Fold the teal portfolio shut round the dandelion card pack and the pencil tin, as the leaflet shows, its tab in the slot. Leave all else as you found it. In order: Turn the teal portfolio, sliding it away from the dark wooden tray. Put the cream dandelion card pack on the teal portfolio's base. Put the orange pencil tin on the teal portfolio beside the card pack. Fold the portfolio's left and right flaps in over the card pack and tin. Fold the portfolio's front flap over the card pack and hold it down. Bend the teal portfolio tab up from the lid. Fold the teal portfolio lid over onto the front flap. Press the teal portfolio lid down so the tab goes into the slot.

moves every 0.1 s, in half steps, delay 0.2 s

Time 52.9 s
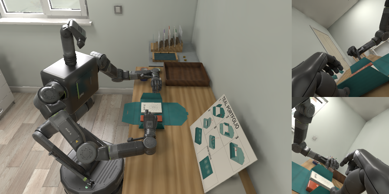C537 R505699465501552585501414552041t516508621i515584625m506544575r490540566l479539560e433695400 L518706538500557418500582557045t515483624i521423625m504423625r487422621l473420610e446705594

R497502460492500499500t502496500
R496516452492500499500t499501502
R497528457490500500500t498507503
R498532468490500500500t498510503
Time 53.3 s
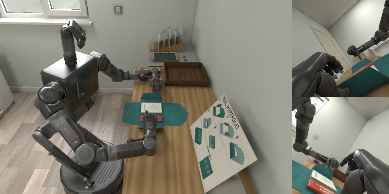C537 R505698460501555583501417555052t518497621i515584625m506544575r490540566l479539560e432694397 L518706538500557418500582557045t514483625i521423625m504423625r487422621l473420610e446705594

R498526481493500500500t499510502 Lt501500500
hold
hold
hold
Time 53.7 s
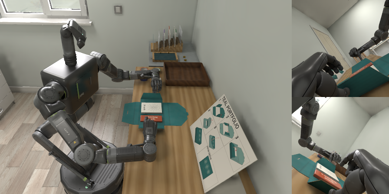C537 R504704454501560580501420560042t515507624i515584625m506544575r490540566l479539560e431693395 L518706538500557418500582557045t514484625i521423625m504423625r487422621l473420610e446705594

Lt501499499
hold
R499504506
R498512517499502498500 L499498498
R496516528e499508506 L500498497500502500500
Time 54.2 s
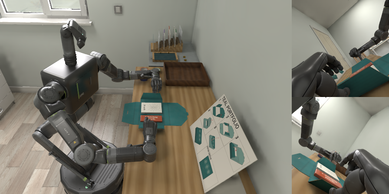C537 R504704454501560580501420560040t515509625i515584625m506544575r490540566l479539560e431693395 L518706538500557418500582557045t515484624i521423625m504423625r487422621l473420610e446705594

R496508534
R498498530503500500500 L500496497
R498490524508500501500 L502496496500502500500
R499486518513500500500 Lt499500501
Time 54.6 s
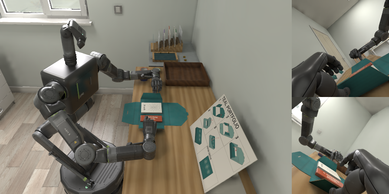C537 R504707460502560580501420560040t515509625i515584625m506544575r490540566l479539560e431694397 L518706537499557418501582557045t516483624i521423625m504423625r487422621l473420610e447705594

R499484516516500501500 L501498494
R498484517507500500500 L498496491507500500500e505490509
R497484520492500499500 L498490484514500499500e506482518
R497482522486500498500 L497484480517500499500t499499500
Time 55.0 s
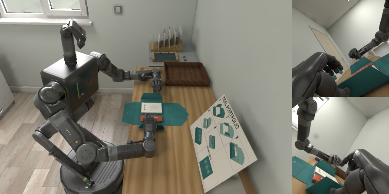C537 R505704464502553585502415553040t515509625i515584625m506544575r490540566l479539560e432696400 L519706537498557418501582557046t515484625i521423625m504423625r487422621l473420610e448705594

R499484521 L497484477
R499486521 L497486477
R499488521500500500500 L497488477
R498490517 L498490481t500498499
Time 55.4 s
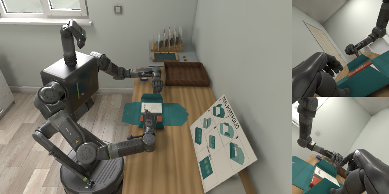C537 R505702468502559581501419559041t515508625i515584625m506544575r490540566l479539560e432695399 L519704533498564424501577564046t515484625i521423625m504423625r487422621l473420610e449702597

Rt499502499
hold
Lt500498500
hold
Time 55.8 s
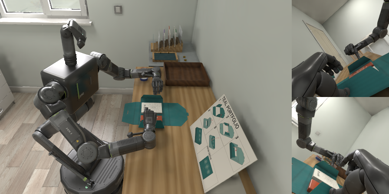C537 R505701471502559581501419559040t515509624i515584625m506544575r490540566l479539560e433695400 L519703530498564423501577564046t515484624i521423625m504423625r487422621l473420610e450702596

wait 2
Rt500501501 L494498499
R496498498
hold
Lt501499500
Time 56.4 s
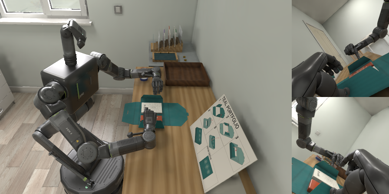C537 R505701471502559581501419559040t515509624i515584625m506544575r490540566l479539560e433695400 L519703530498564423501577564045t514483624i521423625m504423625r487422621l473420610e449702596

Rt501501500
Lt502499500
R498500497
R496506485500502500500
R496516472t501501500
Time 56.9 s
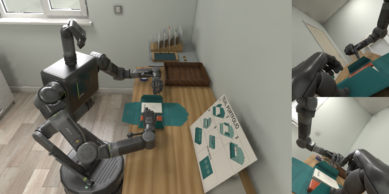C537 R505701471502559581501419559039t515509624i515584625m506544575r490540566l479539560e433695400 L519703530498564423501577564045t514483624i521423625m504423625r487422621l473420610e449702596

R496526468
R495534471t501500500e494502495
R497538482e497502500
R498536491
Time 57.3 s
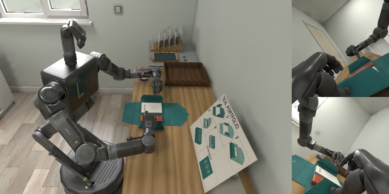C537 R504705466503559581502419559038t515510624i515584625m506544575r490540566l479539560e431696399 L519703530498564423501577564045t515483624i521423625m504423625r487422621l473420610e449702596

R498524504t500499500 Lt501500500
R499510511
R500498510
R498492507
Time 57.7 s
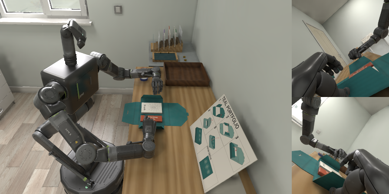C537 R504711465503559581502419559039t516509624i515584625m506544575r490540566l479539560e431697399 L519703530498564423501577564045t515483624i521423625m504423625r487422621l473420610e449702596

R498488507t499500500
R498484507t499501500
R499482508t499502500
R499482508t499503500
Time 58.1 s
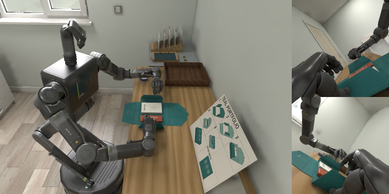C537 R504710466503559581502419559041t516507624i515584625m506544575r490540566l479539560e431697400 L519703530498564423501577564045t515484624i521423625m504423625r487422621l473420610e449702596

R499482511
R499482511t499504500
R498486507
R497494502t500505500 Lt500499500
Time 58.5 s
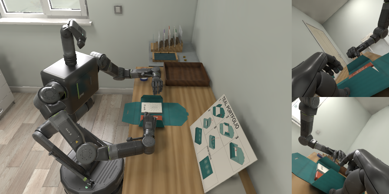C537 R504707468503559581502419559042t515507624i515584625m506544575r490540566l479539560e431697400 L519703530498564423501577564045t515484624i521423625m504423625r487422621l473420610e449702596

Rt500505500
hold
hold
hold
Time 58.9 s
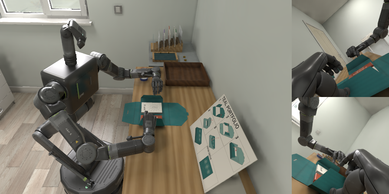C537 R504706469503559581502419559040t514509624i515584625m506544575r490540566l479539560e432696400 L519703530498564423501577564046t515484624i521423625m504423625r487422621l473420610e449702596

hold
R499492508 L498496494500502500500
R499486516 L500496487
R500484523 L501496484
R500488523 L499496483
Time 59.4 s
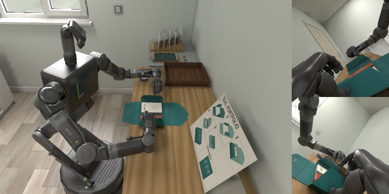C537 R504705469503559581502419559039t514510624i515584625m506544575r490540566l479539560e432696400 L519702530498564423501577564046t515484624i521423625m504423625r487422621l473420610e450702596

R498490524 L498496484t499499500
R498492524t501501500 L498498484
R498496524 L498500484
R497500522t501499500 L498500484
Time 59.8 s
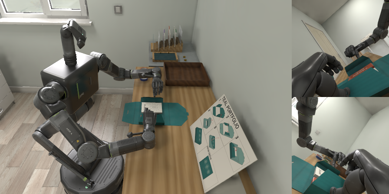C537 R505703474503559580502419559038t515511624i515584625m506544575r490540566l479539560e433696401 L519702527497564423502577564045t516484624i521423625m504423625r487422621l473420610e451703595

R499502521 L498502484
R499502518t501498500 L498502484
R500498503t501498500e503494498 L497504487
R497492487 L499504488t499501500
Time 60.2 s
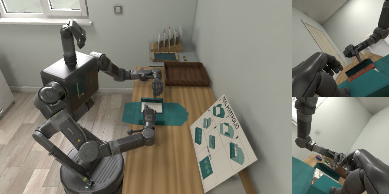C537 R505703479503559581502419559037t515511624i515584625m506544575r490540566l479539560e433697403 L519703524497564423502577564044t515483624i521423625m504423625r487422621l473420610e451704594

R499488478t501497500 L499504488
R496488485t500497500 L497504490
R498490497 L497502492t499502501
R499494508 L498502494
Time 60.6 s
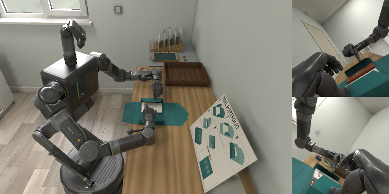C537 R505702478503559581502419559039t516510624i515584625m506544575r490540566l479539560e434696402 L519704522497564423502577564044t515482624i521423625m504423625r487422621l473420610e451704593

R499498516 Lt499503500
R498504517 Lt499503500
R498508514t500500501
R499508511 Lt499503500
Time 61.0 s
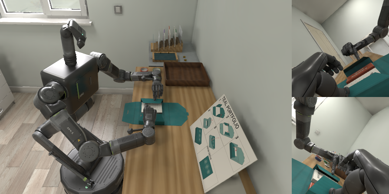C537 R505701479503559581502419559041t516508624i515584625m506544575r490540566l479539560e434696402 L519705521497564423502577564044t515482625i521423625m504423625r487422621l473420610e451705592

Lt499503500
hold
Lt499503500
hold
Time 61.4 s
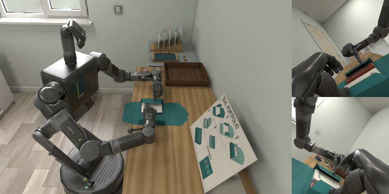C537 R505703481503559581502419559040t516509625i515584625m506544575r490540566l479539560e434697404 L519704521497564423502577564045t515483625i521423625m504423625r487422621l473420610e451705592

Rt500500499 Lt500503500
hold
hold
hold
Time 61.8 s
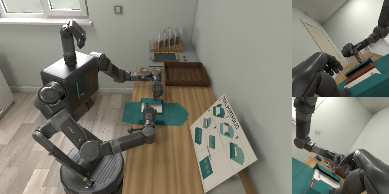C537 R505703481503559581502419559040t516509625i515584625m506544575r490540566l479539560e434697404 L519704521497564423502577564046t515484625i521423625m504423625r487422621l473420610e451705592

Rt500499500
Li500499500m500499500r500499500l500499500
L498496497502500499500t500509499i500494500m500494500r500494500l500494500
L498492491504502499500t500516499i500488500m500488500r500488500l500489499
R498498497 L499490486506502498500t500524498i500484500m500484500r500484500l500486497
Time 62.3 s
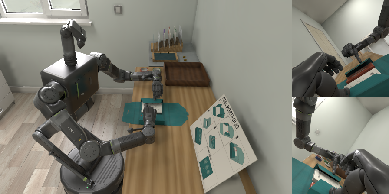C537 R505703481503559581502419559039t516509624i515584625m506544575r490540566l479539560e434697404 L519704521497564423502577564046t515484625i521423625m504423625r487422621l473420610e451705592

L499490486507500500500t500528497i500483500m500482500r500482500l500486495
R498498494 L497492487510500500500t500528494i500486500m500482500r500483500l499486494
L496494485513500500500t500530489i500483496m500482497r500484497l499486492
R499500496t501499500 L497498482514500499500t500529485i500483492m500484494r501486495l500485490
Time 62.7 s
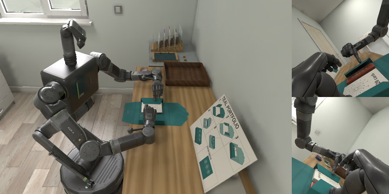C537 R505703481503559581502419559039t516509624i515584625m506544575r490540566l479539560e434697404 L519703519497567426503574567082t515503624i521406626m504406626r487406622l473406607e453704593

L498494481514500499500t502523483i500481489m500486492r501486492l500485488
R496498495 L498494481516500498500t500518480i500483489m500483488r500480487l498483485
R496498495t500498500 L497496480517500499500t499516476i500486489m500489491r500485490e520476513
R496498495 L497498477519500498500t498511480i500491492m500489491r500491493
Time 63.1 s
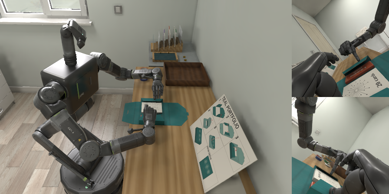C537 R505703480503559581502419559039t517510624i515584625m506544575r490540566l479539560e434697404 L519703516497574433503567574096t516532613i521385619m504386620r488387617l473389598e455701594

L499500478520500500500t495509484m500494495r500495495l499496495
R498498497 L499500478520498500500t494509484
L497504477522498499500t494509484i500499499
L496506475523500497500t501510485
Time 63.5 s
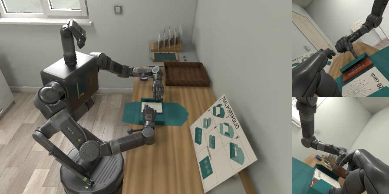C537 R505703479503559581502419559039t517510624i515584625m506544575r490540566l479539560e434697403 L519703513498582443503557582096t514538605i521371608m504371609r488372607l470377586e460696596

Rt500497500 L496508475524500499500t504510486
L495510474524500499500
L498512474524500499500t508511487
L498514474524500499500t510511488
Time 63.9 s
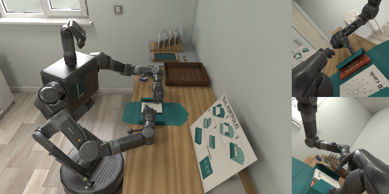C537 R505703479503559581502419559039t517510624i515584625m506544575r490540566l479539560e434697403 L519705508498590457503543590096t503536604i521370607m504370608r488369604l470376585e465692596

L497516477524500499500t511511488
L496518478523500497500t512510488
L497518480523500497500t512510488
L497520480524500499500t511510488
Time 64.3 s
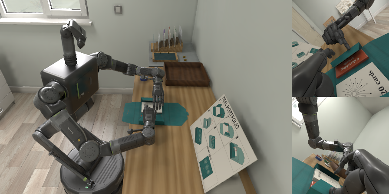C537 R505703479503559581502419559039t517510624i515584625m506544575r490540566l479539560e434697403 L518709504499597474503526597096t509537604i521370607m504370608r488369604l470376585e471690592

L498522481524500499500t509509488
L498522484522500499500t506509489
L497516490517500499500
L496508495512500499500t502508490
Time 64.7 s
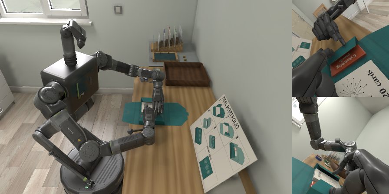C537 R505703479503559581502419559039t517510624i515584625m506544575r490540566l479539560e434697403 L518713501500600491503509600096t519538604i521370607m504370608r488369604l470376585e477690587

Rt499500500 L498504497t501508490
Rt499501500 Lt499508490
Lt499507491
Rt499501500 L497498500t498507491
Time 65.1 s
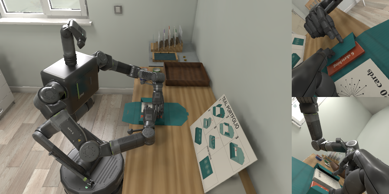C537 R505703479503559581502419559041t516508624i515584625m506544575r490540566l479539560e434697403 L518716500500600500503500600096t520538604i521370607m504370608r488369604l470376585e479690584

L497494502497500500500
L497478512484500502500t499507492
L498462527468500502500
R498498501 L500452536458500502500
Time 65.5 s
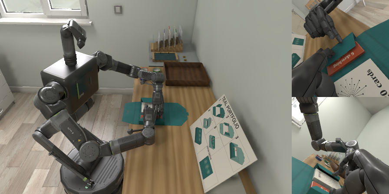C537 R505703479503559581502419559040t515509624i515584625m506544575r490540566l479539560e434697403 L518716500500600499503501600096t517538604i521370607m504369608r488369604l470376585e479690584

R498500501 L499448538453500501500t500506493
L500452543451500502500t499501499
L501458547448500502500t499500501
L501468550448500502500t500499501
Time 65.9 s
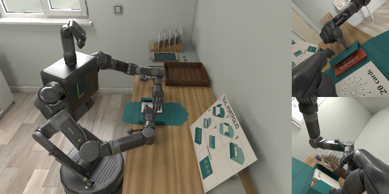C537 R505703479503559581502419559039t515509624i515584625m506544575r490540566l479539560e434697403 L518707505499596473503527596096t516538605i521370607m504370608r488369604l470376585e471689594

L500478553451500502500t500499501
L499490554453500501500
L500500553456500501500
L499510544458500502500
